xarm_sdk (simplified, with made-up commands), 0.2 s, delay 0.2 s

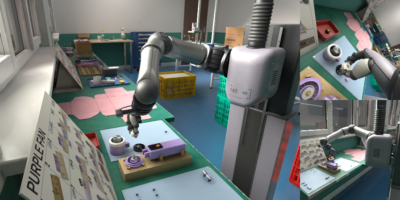R 513 -158 90, -1 0 -100, -29 -96 0, 19, tips 12 22 104, 20 52 106, 6 54 105, -8 36 46. Base. Camera 878 379 448, -59 -73 -35, -78 63 1
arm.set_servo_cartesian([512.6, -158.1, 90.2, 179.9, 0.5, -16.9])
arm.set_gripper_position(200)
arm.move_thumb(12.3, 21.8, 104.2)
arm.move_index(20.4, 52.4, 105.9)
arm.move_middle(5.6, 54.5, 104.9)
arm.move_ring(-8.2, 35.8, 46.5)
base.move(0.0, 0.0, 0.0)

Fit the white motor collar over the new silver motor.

arm.set_servo_cartesian([561.8, -88.4, 82.6, 180.1, 0.2, -16.8])
arm.set_gripper_position(45)
arm.move_thumb(15.3, 43.3, 96.8)
arm.move_index(18.1, 39.8, 101.7)
arm.move_middle(4.9, 45.3, 101.5)
arm.move_ring(-8.2, 35.8, 46.4)
